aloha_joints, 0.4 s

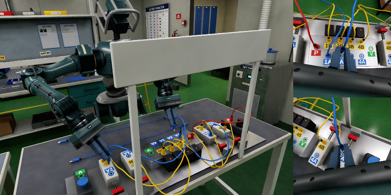R joints 85 53 -94 76 104 -42 -23, 639 -284 131, 52 41 -75, 61 -79 -1, 10. L joints 87 23 -99 96 47 -65 75, 582 29 132, 64 -12 -76, -18 -98 0, 10. Torso joints 380. Base. Camera 1161 -384 530, -83 42 -36, 46 89 -4
[1.527, 0.399, -1.721, 1.668, 0.817, -1.140, 1.312, 0.09, 1.482, 0.927, -1.648, 1.320, 1.822, -0.735, -0.399, 0.09, 0.380, 0.000, 0.000, 0.000]

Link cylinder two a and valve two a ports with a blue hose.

[1.464, 0.402, -1.773, 1.710, 0.630, -1.111, 1.440, 0.00, 1.383, 0.957, -1.625, 1.357, 1.833, -0.599, -0.450, 0.00, 0.381, 0.000, 0.000, 0.000]
